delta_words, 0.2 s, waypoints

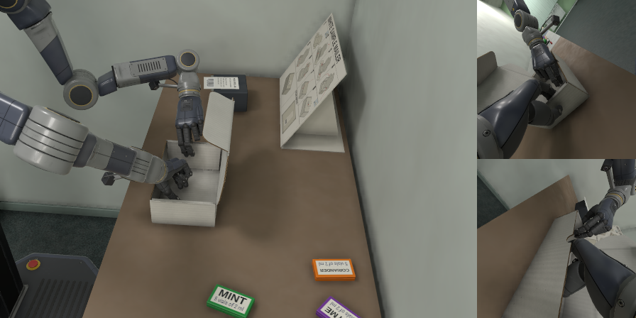R -116 878 953, 43 90 1, 7 -4 100, 48, tips 13 17 124, 21 79 124, 6 83 125, -10 41 65, -21 39 58. L -99 844 1108, 21 95 -21, 10 19 98, 12, tips 19 -49 121, 23 -77 125, 6 -75 127, -10 -40 59, -21 -40 54. Base. Camera 895, 3 62 78, 100 -4 0

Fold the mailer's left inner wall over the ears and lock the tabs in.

R right 1 down 15 near 4 tipnear 1 open 7t502495501i503503501m500500500r500500500l500500500 L right 2 up 3 away 1 tipnear 1 close 12t502471482i500510498m499523492r500499498l500500499 B500500500
